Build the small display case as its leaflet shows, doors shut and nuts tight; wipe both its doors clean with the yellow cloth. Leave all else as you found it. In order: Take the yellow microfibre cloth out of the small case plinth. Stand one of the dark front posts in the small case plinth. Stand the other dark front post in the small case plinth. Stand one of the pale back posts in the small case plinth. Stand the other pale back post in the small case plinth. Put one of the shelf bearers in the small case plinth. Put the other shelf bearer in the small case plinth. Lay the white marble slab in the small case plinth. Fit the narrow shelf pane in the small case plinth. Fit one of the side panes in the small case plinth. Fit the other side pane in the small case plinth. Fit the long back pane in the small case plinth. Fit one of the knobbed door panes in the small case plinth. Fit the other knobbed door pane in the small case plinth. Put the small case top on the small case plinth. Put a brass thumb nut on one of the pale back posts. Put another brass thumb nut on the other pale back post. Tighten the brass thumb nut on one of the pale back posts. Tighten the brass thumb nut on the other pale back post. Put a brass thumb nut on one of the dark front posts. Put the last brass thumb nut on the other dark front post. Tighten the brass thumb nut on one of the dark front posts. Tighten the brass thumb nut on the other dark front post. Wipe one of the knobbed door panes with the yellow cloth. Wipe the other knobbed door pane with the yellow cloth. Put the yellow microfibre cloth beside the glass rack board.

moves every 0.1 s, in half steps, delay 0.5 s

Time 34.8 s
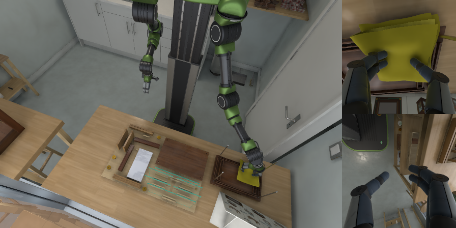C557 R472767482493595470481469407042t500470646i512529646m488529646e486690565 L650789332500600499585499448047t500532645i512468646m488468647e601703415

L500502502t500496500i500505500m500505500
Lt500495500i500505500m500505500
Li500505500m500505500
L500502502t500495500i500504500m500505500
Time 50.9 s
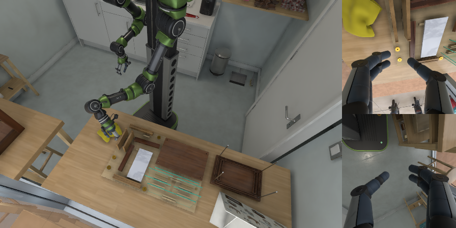C557 R416767528484595474450469419042t500470646i512529646m488529646e457690602 L429748370504599487585490448036t500527645i512474647m488474647e476707443

R502560500e500554498 L502558502e500552500
R502564500e498558498 L502564500e500556500
R502562500e500558498 L502562500e500556500
R502556502e500556500 L502556500e500556500
R502546502e502554502 L502544502e498556500
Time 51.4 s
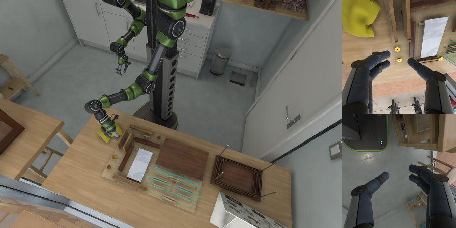C557 R416769528484595474450469419042t500470646i512529646m488529646e457691602 L429750370504599486585489448036t500527645i512474647m488474647e476708443

R502528502e502540502 L502528502e498542500
hold
hold
hold
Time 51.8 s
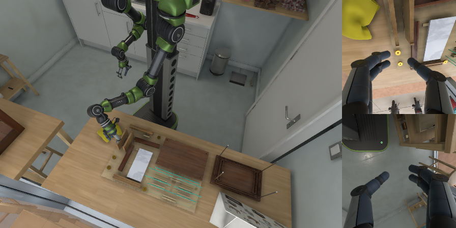C557 R416778528484595474450469419042t500470646i512529646m488529646e457700602 L429760369504599486585489448036t500527645i512474647m488474647e476717443

hold
L518500482496490502500
L537502461492482504500
L563512439488470506500
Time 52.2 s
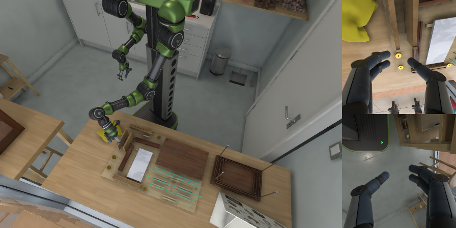C557 R416784528484595474450469419042t500470646i512529646m488529646e457707602 L429766369504599486585489448036t500527645i512474647m488474647e476724443

L577526430488466504500
R502500500 L575548442490470502500
L559566459494478500500
L534570479
L516562490
